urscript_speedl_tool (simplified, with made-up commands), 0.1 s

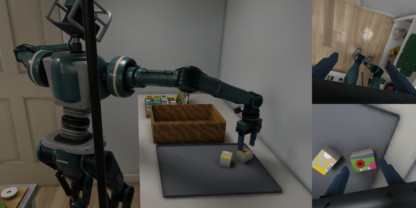R 399 558 978, 1 100 -1, 84 0 55, 68. L -475 439 1568, 0 100 -1, 100 0 9, 110. Base. Camera 630, 0 35 94, 100 -1 0

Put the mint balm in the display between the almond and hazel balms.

right: speedl(in_tool([0.002, -0.003, 0.054, 0.00, 0.00, 0.03]), a=5)
right: rq_move(98)
left: speedl(in_tool([0.000, 0.000, 0.000, 0.00, 0.00, 0.00]), a=5)
left: rq_move(0)
set_base([0.000, 0.000, 0.00])
